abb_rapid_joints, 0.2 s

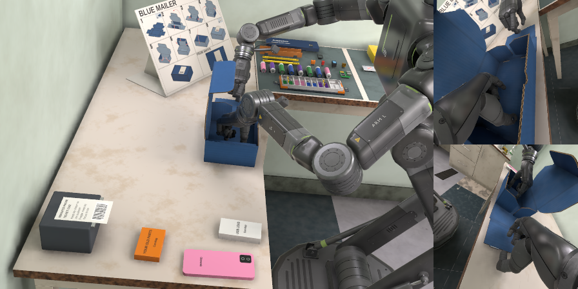R joints 51 56 -70 82 112 -56 -73, 444 -260 834, 0 8 -100, 18 98 8, 22, tips 16 21 106, 17 72 108, 6 43 74, -10 40 66, -22 39 60. L joints 45 28 -63 96 51 -57 1, 453 23 837, 0 0 -100, -56 83 0, 43, tips 14 -8 125, 15 -89 126, 6 -44 73, -10 -40 65, -21 -40 58. Torso joints 344. Base. Camera 496 1343 1694, 0 -84 -55, -99 -6 9
T_ROB_R: MoveAbsJ [51.3,56.3,-69.5,82.4,112.4,-56.0,-73.1], vmax, fine, tool0;
T_ROB_R: g_MoveTo 21.8;
T_ROB_R: Set_thumb [16.3,21.2,106.5];
T_ROB_R: Set_index [16.5,72.4,108.0];
T_ROB_R: Set_middle [6.2,43.5,74.2];
T_ROB_R: Set_ring [-9.9,40.3,66.0];
T_ROB_R: Set_little [-21.8,39.3,59.5];
T_ROB_L: MoveAbsJ [45.1,28.4,-63.3,96.0,50.8,-57.3,1.1], vmax, fine, tool0;
T_ROB_L: g_MoveTo 43.5;
T_ROB_L: Set_thumb [14.3,-7.9,124.8];
T_ROB_L: Set_index [14.8,-88.8,126.1];
T_ROB_L: Set_middle [6.1,-43.8,72.8];
T_ROB_L: Set_ring [-9.8,-40.5,64.6];
T_ROB_L: Set_little [-21.3,-39.6,58.2];
Set_torso [343.7];
Set_base [0.0,0.0,0.0];

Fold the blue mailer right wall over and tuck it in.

T_ROB_R: MoveAbsJ [50.9,55.6,-69.5,81.4,112.3,-55.8,-73.7], vmax, fine, tool0;
T_ROB_R: g_MoveTo 22.2;
T_ROB_R: Set_thumb [16.3,20.8,106.6];
T_ROB_R: Set_index [16.0,72.2,108.2];
T_ROB_R: Set_middle [6.2,43.5,74.3];
T_ROB_R: Set_ring [-9.9,40.0,65.9];
T_ROB_R: Set_little [-21.2,39.2,58.8];
T_ROB_L: MoveAbsJ [44.0,28.4,-64.1,94.6,50.1,-56.4,0.4], vmax, fine, tool0;
T_ROB_L: g_MoveTo 54.9;
T_ROB_L: Set_thumb [14.5,0.4,124.7];
T_ROB_L: Set_index [14.8,-94.5,125.6];
T_ROB_L: Set_middle [6.1,-43.9,72.0];
T_ROB_L: Set_ring [-9.9,-40.4,63.8];
T_ROB_L: Set_little [-21.0,-39.7,58.3];
Set_base [0.0,0.1,0.0];
